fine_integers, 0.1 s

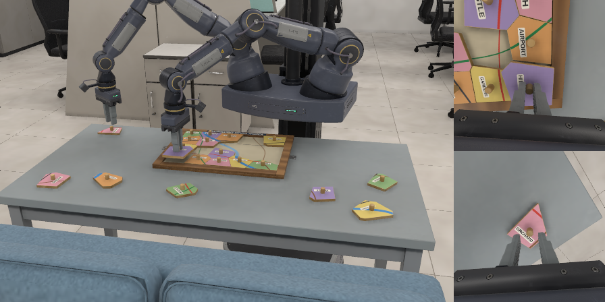R 347 -593 830, 0 0 -100, -40 -92 0, 29. L 482 -228 831, 0 0 -100, 100 5 0, 12. Base. Camera 1714 515 1450, -83 -38 -41, -41 91 -2
34710,-59337,82982,-30711,6426,27,2888,48219,-22845,83127,-21589,-22797,-25,1197,0,0,0

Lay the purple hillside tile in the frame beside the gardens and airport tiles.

34769,-59559,82767,-30675,6558,47,2888,48141,-23014,82825,-21331,-23123,35,898,-12,-26,-3
